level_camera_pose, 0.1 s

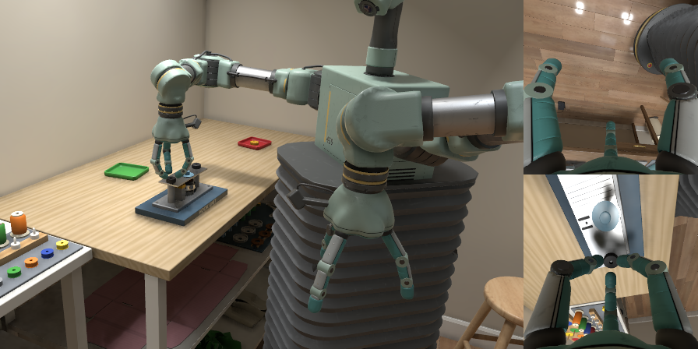R -207 439 1147, 0 100 0, 37 0 -93, 23, tips 0 -20 146, 17 9 145, -16 9 145. L 152 379 595, 0 100 0, -29 0 96, 142, tips 0 82 147, 71 -41 147, -71 -41 147. Base. Camera 555, 2 35 94, 100 -6 0
R448610537500600500537500407023t500500500i500500500m500500500 L538595399500600500471500596142t500500500i500500500m500500500 B500500500

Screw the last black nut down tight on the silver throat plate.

R448602537499600500538500407048t500485501i514509501m486508501
